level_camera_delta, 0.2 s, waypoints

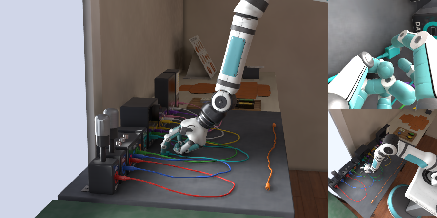R 30 513 1645, -64 75 17, 1 -22 98, 31, tips 0 14 125, 34 -11 147, 22 30 147, 14 -13 101, 23 8 78. Base. Camera 519, 0 21 98, 100 0 0

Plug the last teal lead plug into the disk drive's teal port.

R501499496499514498511t500514475i500500500m500500500r499496493l498499515 B500500500
